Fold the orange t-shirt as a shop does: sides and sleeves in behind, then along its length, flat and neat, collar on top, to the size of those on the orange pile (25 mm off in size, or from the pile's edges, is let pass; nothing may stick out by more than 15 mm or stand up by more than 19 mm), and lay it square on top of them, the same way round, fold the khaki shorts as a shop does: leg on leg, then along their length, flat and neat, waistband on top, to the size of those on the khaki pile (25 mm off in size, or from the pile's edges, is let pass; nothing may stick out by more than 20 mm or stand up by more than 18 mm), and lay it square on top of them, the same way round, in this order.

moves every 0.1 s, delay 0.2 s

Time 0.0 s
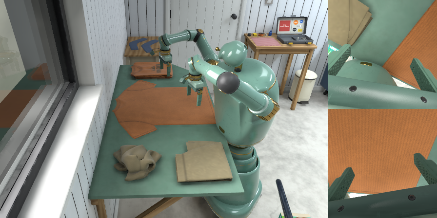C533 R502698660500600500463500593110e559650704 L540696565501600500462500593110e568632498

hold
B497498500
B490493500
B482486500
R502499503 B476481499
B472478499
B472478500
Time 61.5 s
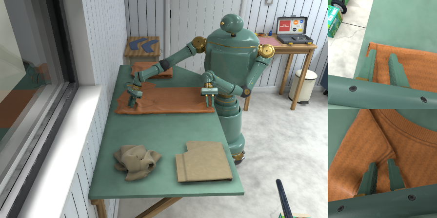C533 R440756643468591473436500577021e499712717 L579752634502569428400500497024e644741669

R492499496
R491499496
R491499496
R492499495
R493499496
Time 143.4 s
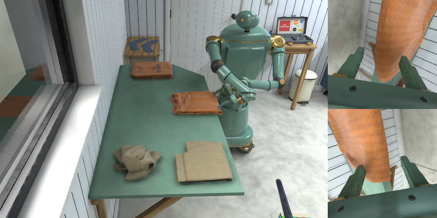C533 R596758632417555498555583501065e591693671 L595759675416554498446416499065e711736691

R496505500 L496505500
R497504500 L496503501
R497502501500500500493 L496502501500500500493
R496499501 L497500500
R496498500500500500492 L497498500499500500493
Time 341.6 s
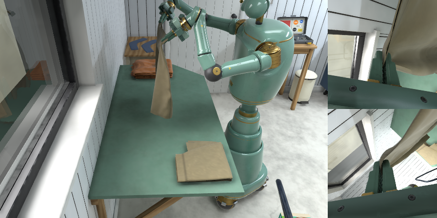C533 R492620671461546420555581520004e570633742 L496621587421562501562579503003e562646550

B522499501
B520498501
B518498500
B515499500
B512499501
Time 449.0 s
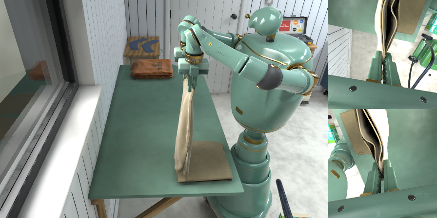C533 R524633511500600500400500497007e543606575 L527635480500600500600500503005e591606459

hold
hold
hold
hold
hold
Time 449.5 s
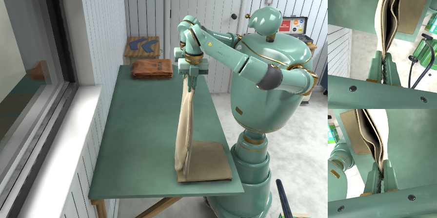C533 R524633511500600500400500497007e543606575 L527634480500600500600500503005e591606458

hold
hold
hold
hold
hold
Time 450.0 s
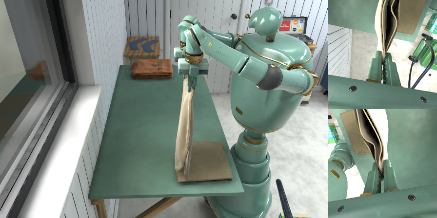C533 R524633511500600500400500497007e543606575 L527634480500600500600500503005e591606458

hold
hold
hold
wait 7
R501501501 L499501500
R500503501 L498503500
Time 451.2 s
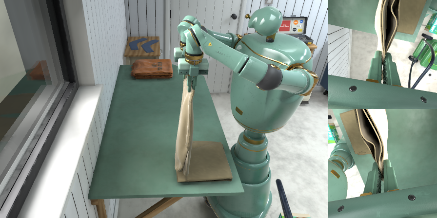C533 R524633511500600500400500497007e543606575 L527634480500600500600500503005e591606458

R499504501 L497505501
R500504501 L497505500
R501505500 L498506500
R501506500 L498507500500499500500
R501506501 L499507500
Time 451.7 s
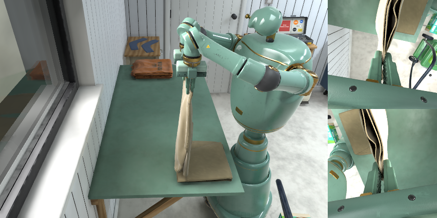C533 R523635512500600500400500497007e542608576 L526637480500600500600500503005e590607459

R500506501 L500506501
R502506501 L502507501
R505506501 L504507500
R507507501 L508507500
R510507501 L510507501
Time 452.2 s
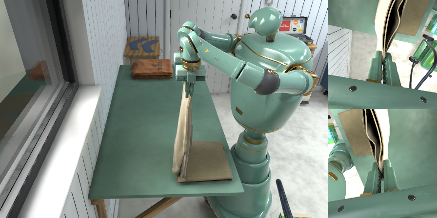C533 R524639512500600500400500497007e540610577 L525641480500600500600500503005e590610458

R512507500 L512507500
R513507500 L513507500
R514508501 L514508500
R514508501 L514507501
R514507501 L514507501
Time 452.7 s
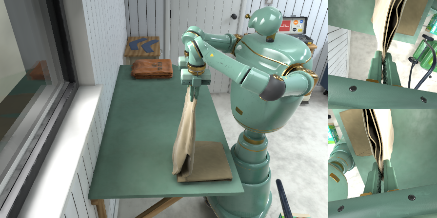C533 R529644512500600500400500497007e538613579 L531646480499600500600501503005e593613452

R515506501 L515507500
R516506501 L516507500
R516507501 L516507501500500499500
R517507501 L517507501
R517506501e498508501 L517507500
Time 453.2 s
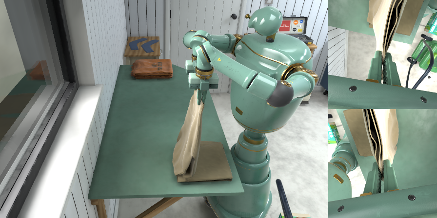C533 R537648512500600500400500497007e536615581 L539650480499600500600501503005e599615446

R518506501e499507498 L518506500
R518507500e500503499 L518506500
R517507501 L517507500
R516506501 L516506500
R516506501 L516507501
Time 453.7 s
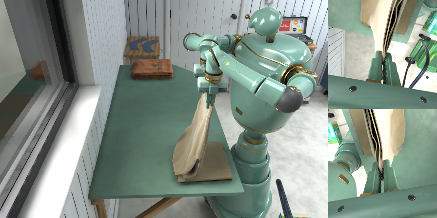C533 R547653512500600500400500497007e536617581 L548654480500600500600500503005e605618441

R517507501500499499500 L517508501499500499500
R517508501500499498500 L517508500500500498500
R517508501 L517508500
R517508500 L517508500
R517507500500501499500 L516508500499500499500
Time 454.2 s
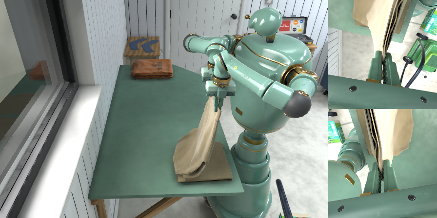C533 R555657512501600500400501496007e536619580 L557658481501600500600499503005e610620437

R516507501500500498500 L515507500500500498500
R513506501e500507498 L513506500500500498500
R510505501e500506498 L510505500e505504496
R508503501500500499500e500506498 L508503500500500499500e503504497
R505502501e500503499 L505502500
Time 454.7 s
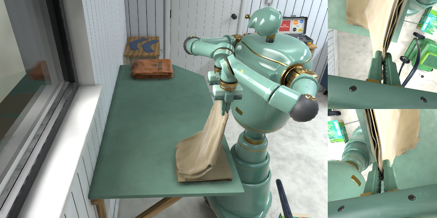C533 R563661512503600500400503496007e536621578 L564662481503600500600497503005e616622434

hold
hold
hold
hold
hold
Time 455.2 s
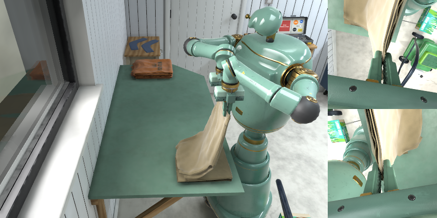C533 R565662512503600500400503496007e536622578 L566664481503600501600497503005e617623433

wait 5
R501499501
R503499501 L503499500
R506499501500500499500 L506499500499500499500
R509498500 L509499500
R510498500500500499500 L510499500500500499500
R511499500 L511499500
R511499501500500499500 L512499501500500498500
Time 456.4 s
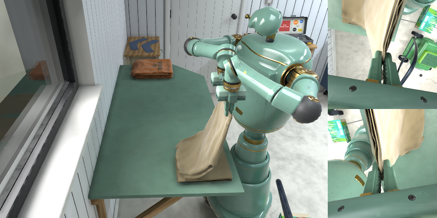C533 R567662512504600500400504496007e537622577 L568663481504600500600496503005e618623433

R511498501500500499500 L511499501
R511498501 L511499500
R511499500500500499500 L511499500500500499500
R510499500 L510499500
R507499500500500498500 L507499500499500498500
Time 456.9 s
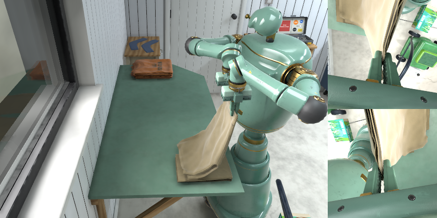C533 R573661512505600500400505496007e538621575 L574663481505600500600495503005e622622431

R505499500 L505499501
R503499501 L503499501
hold
hold
hold
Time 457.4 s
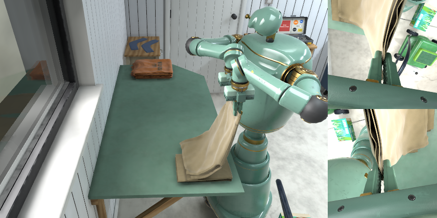C533 R576661512507600500400507496007e539621575 L577663481507600499600493503005e623621431

hold
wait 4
R502503500500500499500 L502504500500500499500
R504507500500500498500 L504508500500500498500
R505510500500500497500 L504511500500500497500
R505512500500500497500e498517499 L504512500501499497500
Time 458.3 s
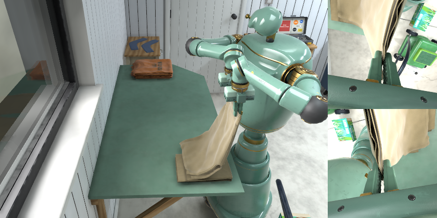C533 R576663512508600500400508496007e538621574 L578664481508600500600492503005e623621431

R505513501500500497500 L504513500501499497500
R504513500500501497500 L504514500500500497500
R503514500500501497500 L503514500500500497500
R503514500500500497500 L503514500500500497500
R502513500500500496500 L502513500500500497500
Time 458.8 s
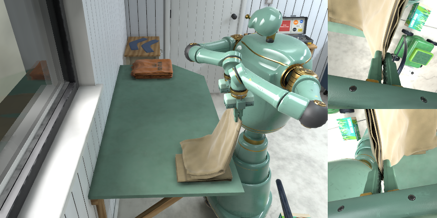C533 R578670512514599501401514497007e538629574 L580671481513599501599487504005e623625430

R501512500500500496500 L501513500500500496500
R501513501500500497500 L500513500500500496500
R500513501500500497500 L500513500500500497500
R500513500500500496500 L500513500500500497500
R500513500500500496500 L499513500500500496500
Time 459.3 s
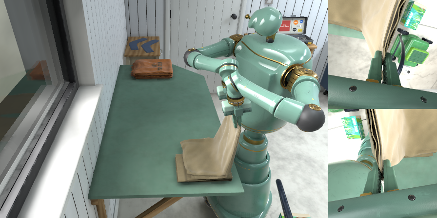C533 R579678512519598501402520497007e537636575 L580679481520598501598480504005e622630430

R499512500500500497500e501517503 L499512500500500496500
R498511500500500497500 L499511500500500497500
R497511500500500496500 L498511500500500497500
R496511500500500496500 L495511500500500496500
R492509499500500496500 L492510500500500496500
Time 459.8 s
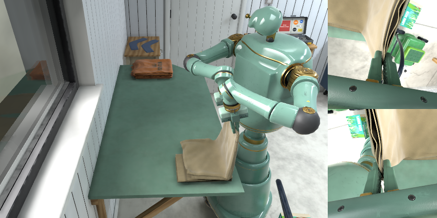C533 R578685512526597501404526497007e537645576 L580686481526597501596474504005e619633431

R489509499500500496500 L489509499500500496500e489508505
R488509499499500496500 L487508499500500496500e486508507
R486509499499500496500 L486508500500500496500
R485508500500500496500 L485508500500500496500
R485508500500500496500 L484509499500500496500
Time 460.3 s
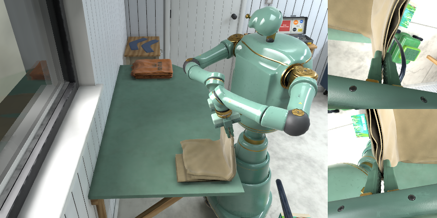C533 R573690511533594501406534497007e537651579 L574692480534594502594466503005e613637434

R485509499500500496500 L485509499500500496500
R485509499500500496500 L486508499500500497500
R486509499500500497500 L486508500499500498500
R486509499500501498500 L485510500499500498500
R485510499500501498500 L484510499500500498500
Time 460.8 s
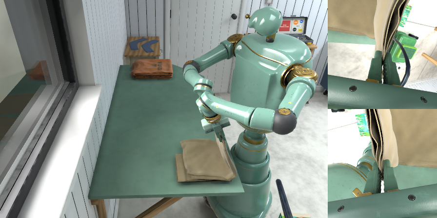C533 R564695511541591501409541497007e537656581 L566697479541591502591459503005e605640439

R484511499 L484510499
R484510499500500499500 L484510499500500499500
R484510499500500498500 L485510500500500498500
R486509499 L486509500
R488508500500500499500 L487508500500500499500
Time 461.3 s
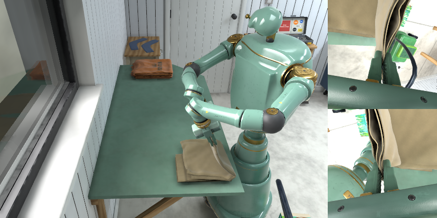C533 R556701510544590501410544498007e538658581 L557703479544590502590456503005e597643445

R490506500500500498500 L490506500500500498500
R493504500 L493504500
R496502500 L496502500
R499500500500500500500
hold
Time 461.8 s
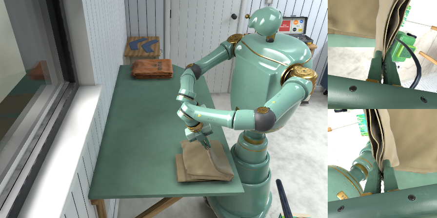C533 R550705510547588502412547497007e539660580 L551707478547588502588453503005e592646451

hold
hold
hold
R506495501500500502500 L507495500500500501500
R512490501500500504500e498500504 L513489501500500503500
R517485501499500505500 L517485502500500504500
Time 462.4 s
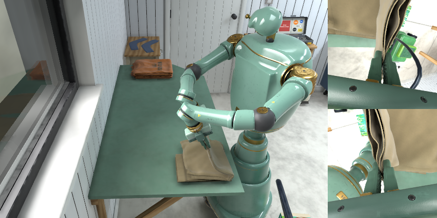C533 R550705510547588502412547498007e539660579 L551707479546589502588454503005e592646451

R520483502500500504500 L520483502500500504500
R519481503500499504500 L520481502500500504500
R519480503500499504500 L520480502500501503500
R519480503500500504500 L519479503500500503500
R518480503500500504500 L518479503500500504500
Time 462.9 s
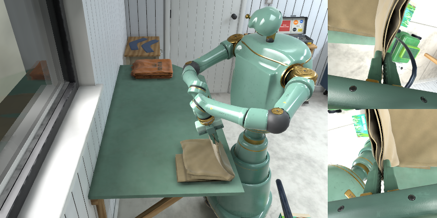C533 R558698510539592501408539497007e537657581 L560699479539592501592461503005e600641442

R515480503500500504500 L516479503500500505500
R514480503500500505500 L514479503500500505500
R513479503500500505500 L513479503500500505500e514491492
R513478504500500505500 L513478504500500505500e513491493
R512478505500500506500 L512479504500500505500
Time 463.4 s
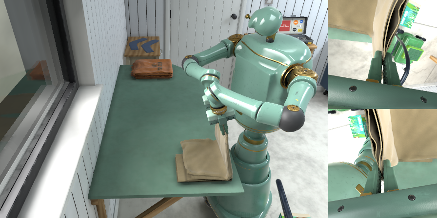C533 R567687512530595501405530497007e535648581 L568688481531595501595469503005e609634436

R510479505500500506500 L511479504500500505500
R507480504500499505500e501482495 L508480505500500505500
R505482505500499505500 L506482505499500505500
R504483505500500504500 L503483505500500504500
R502483505500500503500 L502483505500500503500
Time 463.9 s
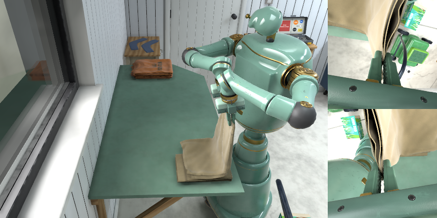C533 R573674514519598500402519496007e535637579 L574676483520598501598480504005e615629433

R502484506500500503500 L502484505500500503500
R501485506500500503500 L501485506500500503500
R501486506501500503500 L501486506500500503500
R500487505501500503500 L501487505500500503500
R501489504500500503500 L501489504500500503500
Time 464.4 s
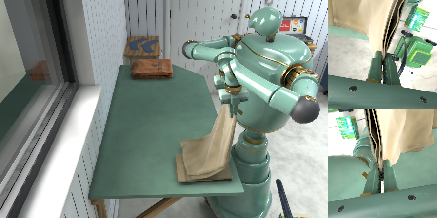C533 R574666517513599500401513496007e535627579 L575667486513599500599487504005e617623433

R501491503500500503500 L501492503500501503500
R502494502 L502494502
R503495501 L503495500500500501500
R503496500 L503496500
R503496500500500501500 L503497500500500501500
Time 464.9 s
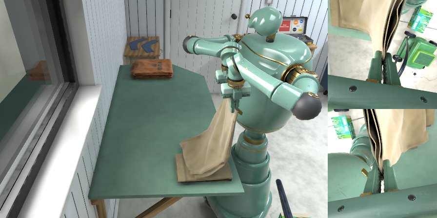C533 R574661518508600501400508496007e535621580 L576663487509600500600491503005e617620433

R503497501 L503497500
R504497501 L504497500500500501500
R503498500500500501500 L503498501
R503498500 L502499501
hold
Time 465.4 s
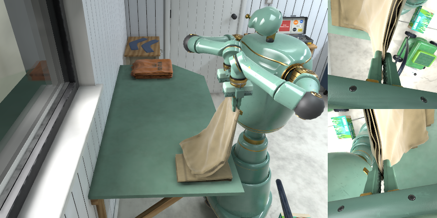C533 R576660518508600501400508497007e536619579 L577661487508600500600492503005e619619433

L501499500
hold
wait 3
L500499501500500501500
hold
R497498501 L498498500
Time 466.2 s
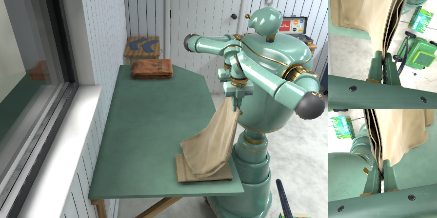C533 R576660518507600501400507496007e536618579 L577661487508600500600492503005e619619433

R490494500499500501500e499500502 L491494499499500501500
R484489499499500502500e498498505 L484490499499500502500
R479487500 L479487500500500503500
R477486500500500502500 L477486500500500503500
R476485499 L477485499
